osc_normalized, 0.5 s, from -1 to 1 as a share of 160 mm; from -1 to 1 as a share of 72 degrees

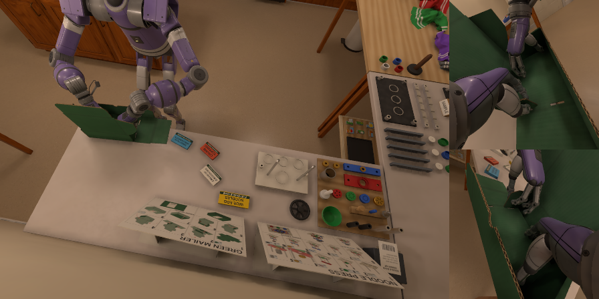R 499 -52 835, 4 2 -100, 72 70 4, 96, tips 15 -14 122, 21 105 124, 4 104 126, -13 106 121. L 512 97 867, 4 6 -100, -36 93 4, 28, tips 14 -35 124, 21 -57 121, -1 -98 126, -13 -76 122. Base. Camera 987 593 1826, -42 -2 -91, -16 99 5

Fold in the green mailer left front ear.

[0.000, 0.000, 0.000, 0.000, 0.000, 0.000, -1.00, 0.001, 0.013, 0.009, 0.000, 0.000, 0.000, 0.000, 0.008, -0.004, 0.000, 0.000, 0.000, -0.116, 0.198, 0.181, -0.453, -0.173, 0.090, -0.55, 0.010, 0.145, 0.007, -0.004, -0.147, 0.016, 0.021, -0.030, -0.005, 0.000, -0.050, 0.000, 0.000, 0.000, 0.000]
